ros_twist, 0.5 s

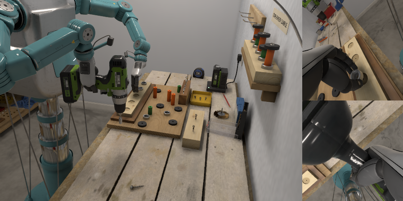R 346 -182 257, -8 73 -68, 7 -67 -74, 0, tips 15 58 109, 21 44 88, 5 37 78. L 390 188 95, 0 0 -100, -14 99 0, 25, tips 15 -27 124, 21 -67 125, 4 -67 125. Base. Camera 748 -1034 648, -20 88 -44, 97 24 3

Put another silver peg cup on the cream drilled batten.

right_twist: {linear: {x: 0.000, y: 0.000, z: 0.000}, angular: {x: 0.00, y: 0.00, z: 0.00}}
right_gripper: {position: 0.000}
right_thumb: {thumb_x: 0.000, thumb_y: 0.000, thumb_z: 0.000}
right_index: {index_x: 0.000, index_y: 0.000, index_z: 0.000}
right_middle: {middle_x: 0.000, middle_y: 0.000, middle_z: 0.000}
left_twist: {linear: {x: -0.001, y: -0.002, z: -0.008}, angular: {x: -0.01, y: -0.01, z: 0.00}}
left_gripper: {position: 0.010}
left_thumb: {thumb_x: 0.000, thumb_y: 0.000, thumb_z: 0.000}
left_index: {index_x: 0.000, index_y: 0.000, index_z: 0.000}
left_middle: {middle_x: 0.000, middle_y: 0.000, middle_z: 0.000}
cmd_vel: {linear: {x: 0.000, y: 0.000}, angular: {z: 0.000}}
